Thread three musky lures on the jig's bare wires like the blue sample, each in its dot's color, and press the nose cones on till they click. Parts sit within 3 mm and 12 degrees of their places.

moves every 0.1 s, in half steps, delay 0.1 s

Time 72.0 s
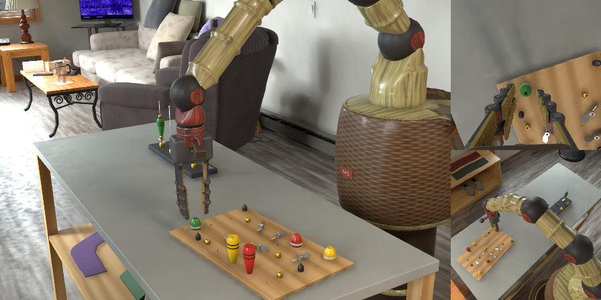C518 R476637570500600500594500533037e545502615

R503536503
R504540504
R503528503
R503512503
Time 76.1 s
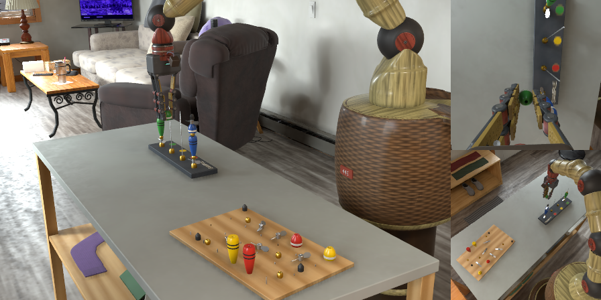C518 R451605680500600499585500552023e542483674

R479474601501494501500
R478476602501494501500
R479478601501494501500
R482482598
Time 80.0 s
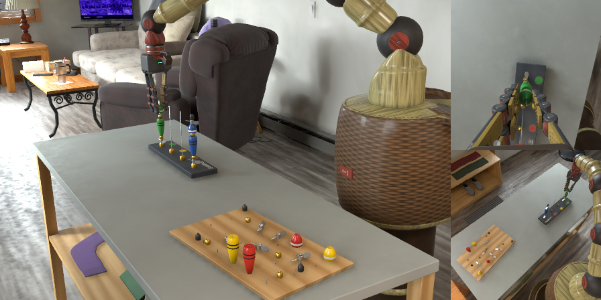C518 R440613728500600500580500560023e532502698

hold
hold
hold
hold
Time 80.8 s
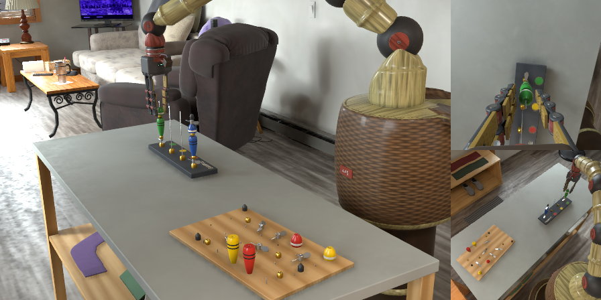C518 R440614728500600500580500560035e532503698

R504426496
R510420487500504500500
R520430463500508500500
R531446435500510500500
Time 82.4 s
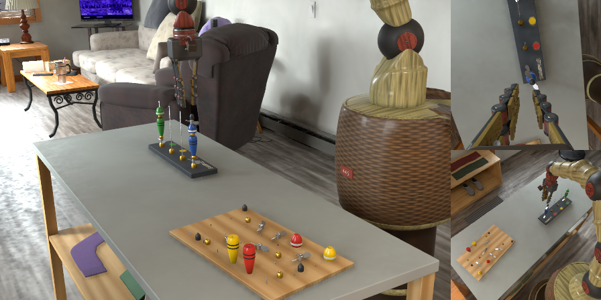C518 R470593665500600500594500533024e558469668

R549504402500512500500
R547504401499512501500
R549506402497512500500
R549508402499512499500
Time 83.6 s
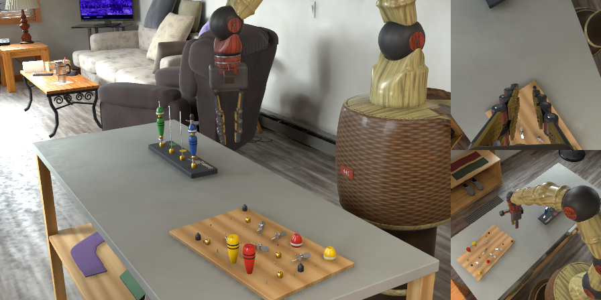C518 R500603601500600501600500505024e571467640

R543536411497514500500
R542544415497512500500
R540552419497512500500
R538560425499512499500
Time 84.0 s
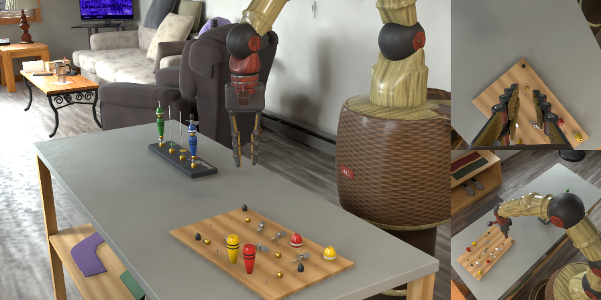C518 R509612582500600501600500495024e571471629

R532568436500512500500
R525574449499512501500
R518570467497510500500
R510560484497508500500
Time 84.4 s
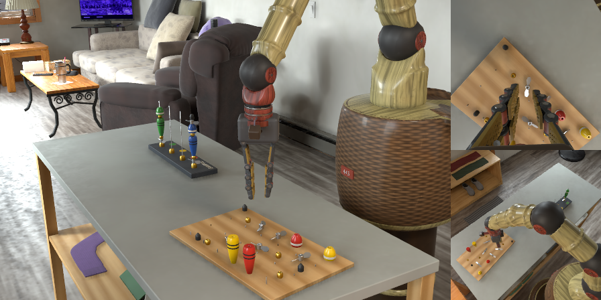C518 R516628568500600501599500486024e569481617

R504542496
R501528501
R500512503
hold
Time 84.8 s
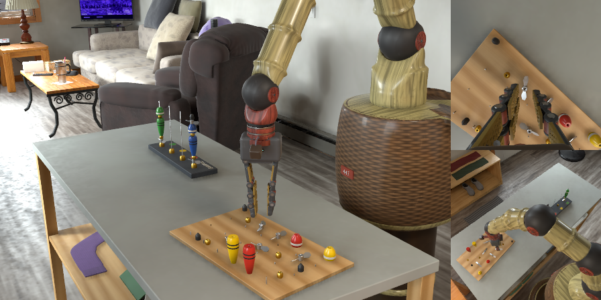C518 R517637566500600501599500483024e566487613

hold
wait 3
R500496506
hold
R500496506
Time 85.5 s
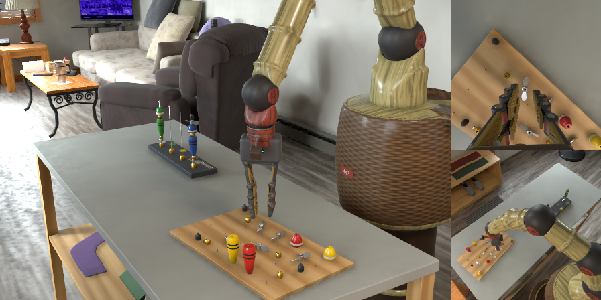C518 R516637567500600500599500484024e565488613

hold
hold
R501516501499502501500
R501536501499504501500
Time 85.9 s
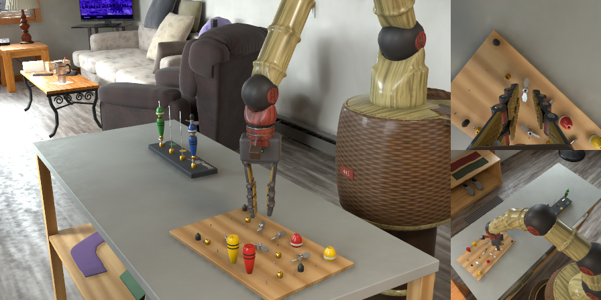C518 R516637567500600500599500484024e565487613

R501540501
R500526500500502500500
R501512501
hold
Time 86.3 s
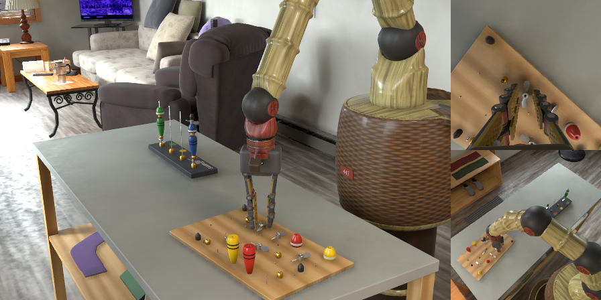C518 R516645567500600501598500481024e563493610

hold
R501496504500500500476
hold
hold
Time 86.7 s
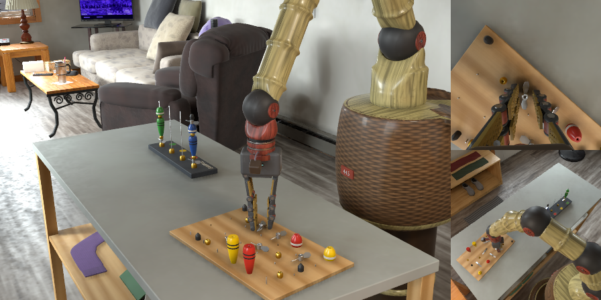C518 R516645567500600500598500481024e563493610

hold
R501496501
hold
hold
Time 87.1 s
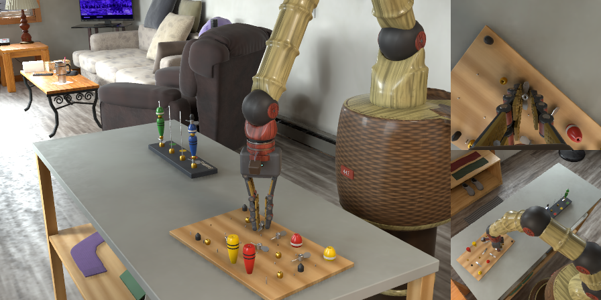C518 R516646567500600501598500481010e563493610

hold
hold
hold
R500474503
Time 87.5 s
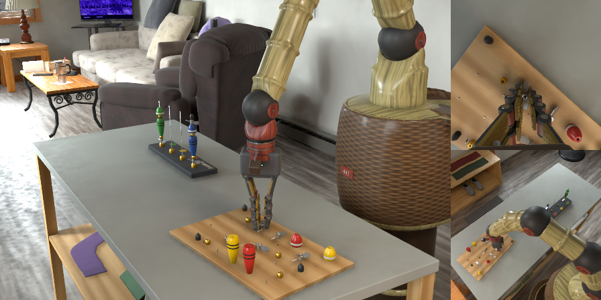C518 R516646567500600501598500481009e563493610

R500448506499498501500
R494420514499492501500
R490410530500490500500
R479408547500488497500
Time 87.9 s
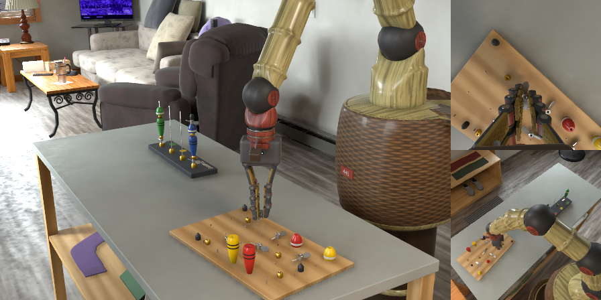C518 R516636568499600500599501484009e566486614

R472418565503486497500
R465428575501486499500
R461438582501488499500
R460448589501488499500
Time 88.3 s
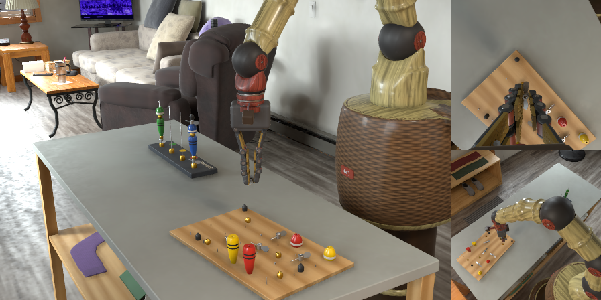C518 R510619580500600499600500493009e569475626

R460454592503488500500
R458460594501488501500
R458464596501486501500
R457468598501486499500
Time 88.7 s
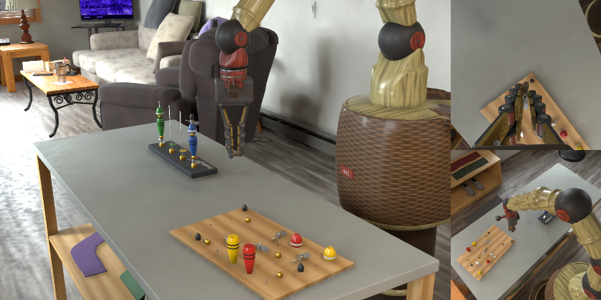C518 R501609599500600499600500502009e569470637

R455472599501488499500
R454476598501488501500
R455478599501486501500
R455478599503486500500
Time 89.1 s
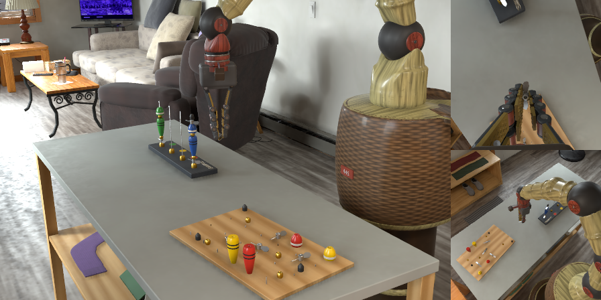C518 R491603620500600499599500512009e567467648

R455480599503488500500
R455482599501488501500
R458486599501488501500
R457486598501488501500
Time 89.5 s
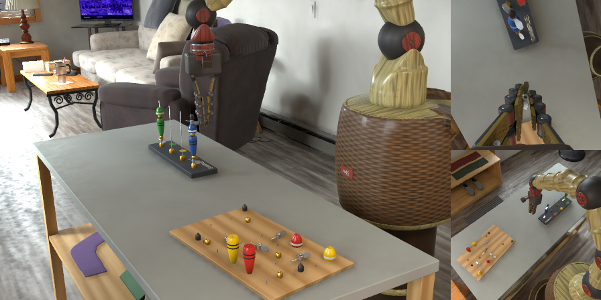C518 R482599641500600499598500522009e564468657

R457486598501486501500
R455486599501486501500
R455488596501488501500
R457488598503488500500
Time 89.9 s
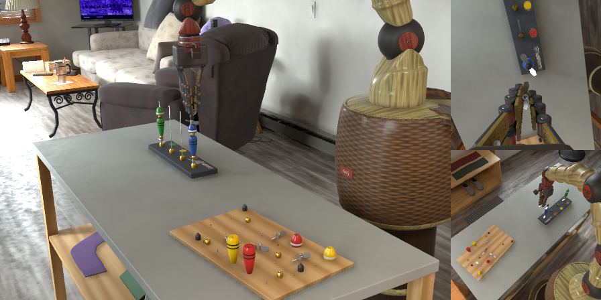C518 R472597662500600499595500531009e559470666

R457488598503488500500
R457488595501488501500
R458492594501488501500
R458492596501486501500
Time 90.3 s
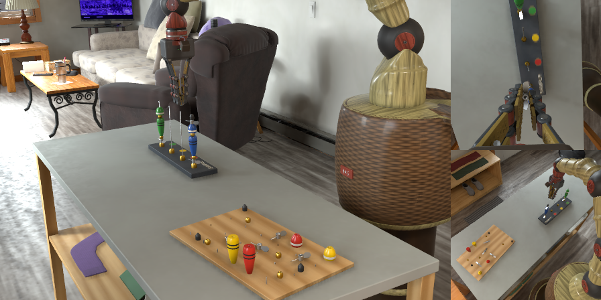C518 R462595684501600499592500540009e552474675

R458492596501486501500
R458494596501488501500
R457496595501488501500
R460500592501488501500
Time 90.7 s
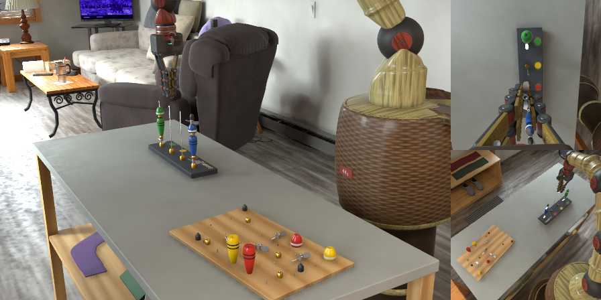C518 R452594705501600499587500549009e545482685

R462504587501488501500
R469510571501490501500
R478516554501494501500
R486516531503496503500
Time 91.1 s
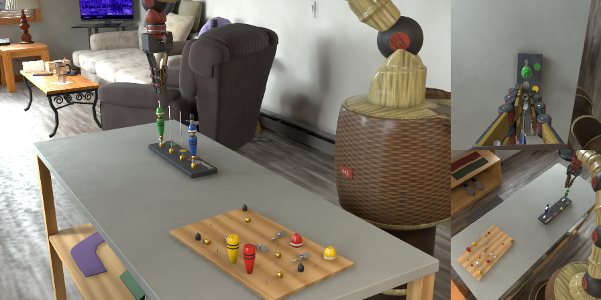C518 R443596724501600499583500556009e538493695

R496514516
R501506504
Re484510504
hold
